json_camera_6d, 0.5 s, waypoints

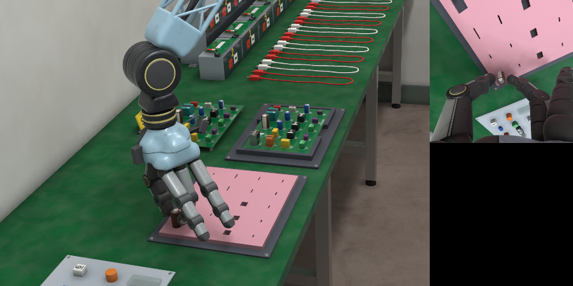R -74 124 1325, 12 90 41, 63 25 -73, 23, tips 0 -24 175, 30 119 162, 0 22 178, -30 125 157. Camera 736, -9 -89 -45
{"arm": {"position": [-0.074, 0.124, 1.325], "rotation": [0.768, -0.345, 0.540, 0.630, 0.251, -0.735], "gripper": 0.023, "thumb": [0.000, -0.024, 0.175], "index": [0.030, 0.119, 0.162], "middle": [0.000, 0.022, 0.178], "ring": [-0.030, 0.125, 0.157]}}

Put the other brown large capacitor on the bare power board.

{"arm": {"position": [-0.074, 0.124, 1.325], "rotation": [0.768, -0.345, 0.540, 0.630, 0.251, -0.735], "gripper": 0.000, "thumb": [0.000, -0.019, 0.175], "index": [0.030, 0.123, 0.158], "middle": [0.000, 0.013, 0.177], "ring": [-0.030, 0.122, 0.160]}}
